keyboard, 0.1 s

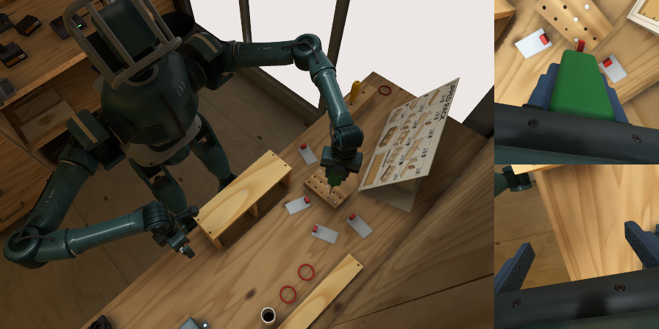R -284 953 276, 0 100 0, 69 0 -73, 110. L 207 935 470, 0 100 -1, 96 -1 -28, 42. Base. Camera 1147, -7 87 49, 100 8 0

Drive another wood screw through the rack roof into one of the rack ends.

L> x10
